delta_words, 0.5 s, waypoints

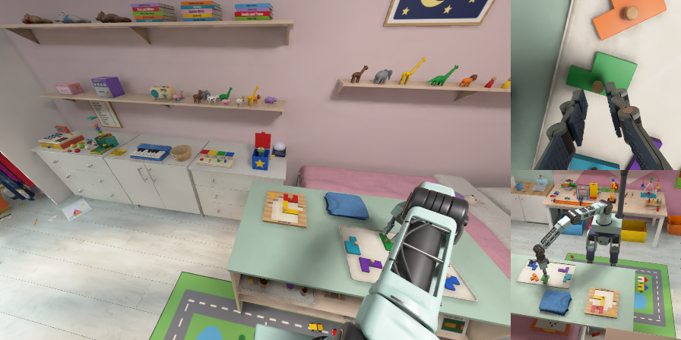R 647 743 454, 0 100 0, 39 0 -92, 26. Base. Camera 812, 0 61 79, 100 0 0

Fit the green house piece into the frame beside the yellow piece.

R right 3 down 29 near 2 cw 1 B500500500
